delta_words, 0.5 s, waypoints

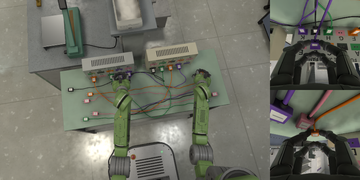R 421 1137 403, 29 68 67, -92 0 40, 18, tips 18 -17 146, 18 18 146, -18 6 146, -18 -5 146. L -82 1040 351, -11 69 72, -99 0 -16, 18, tips 19 16 147, 18 -18 147, -18 -6 146, -18 4 146. Base. Camera 2014, 0 97 25, 100 0 0

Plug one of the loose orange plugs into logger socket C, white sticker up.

R left 23 up 71 near 1 ccw 4 close 16t500521491i500471486m500473483r500528482 L right 0 close 15t500488496i500517494m500516493r500484492
